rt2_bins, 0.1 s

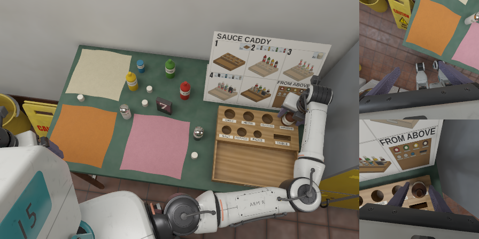R 237 -774 894, 11 -13 -99, -77 -64 0, 64. L 355 114 1032, 0 0 -100, 0 -100 0, 128. Base. Camera 13 -212 1838, 36 -15 -92, -36 -93 1

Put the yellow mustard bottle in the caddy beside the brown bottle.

0 128 128 134 128 128 128 127 128 128 128 128 128 128 0 128 128 128
